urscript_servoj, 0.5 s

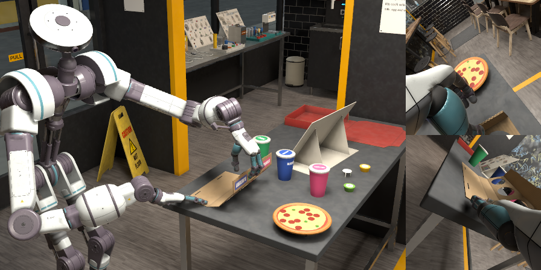R joints 44 28 -51 111 39 -53 -16, 580 84 783, 23 12 -97, 35 91 20, 35, tips 72 128 92, 38 178 119, 6 190 126. L joints 73 40 -42 97 45 -87 35, 798 236 1007, -12 0 -99, -99 3 12, 47, tips 21 -24 153, 30 -92 155, 6 -92 154. Torso joints 496. Base. Camera 1665 -1342 1878, -52 77 -37, 83 55 -2
servoj([0.7730, 0.4832, -0.8964, 1.9356, 0.6769, -0.9221, -0.2766]) # right
rq_move(179) # right
set_thumb([0.072, 0.128, 0.092]) # right
set_index([0.038, 0.178, 0.119]) # right
set_middle([0.006, 0.190, 0.126]) # right
servoj([1.2753, 0.7002, -0.7411, 1.6949, 0.7816, -1.5256, 0.6112]) # left
rq_move(154) # left
set_thumb([0.021, -0.024, 0.153]) # left
set_index([0.030, -0.092, 0.155]) # left
set_middle([0.006, -0.092, 0.154]) # left
set_torso([0.496])
set_base([0.000, 0.000, 0.0000])

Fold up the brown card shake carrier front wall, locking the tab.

servoj([0.7960, 0.4645, -0.9182, 1.9154, 0.6438, -1.0020, -0.2599]) # right
rq_move(211) # right
set_thumb([0.073, 0.128, 0.092]) # right
set_index([0.039, 0.160, 0.136]) # right
set_middle([0.007, 0.186, 0.129]) # right
servoj([1.3656, 0.5834, -0.7872, 1.4081, 0.8838, -1.6540, 0.4963]) # left
rq_move(153) # left
set_middle([0.006, -0.092, 0.155]) # left
set_base([0.000, 0.000, 0.0002])
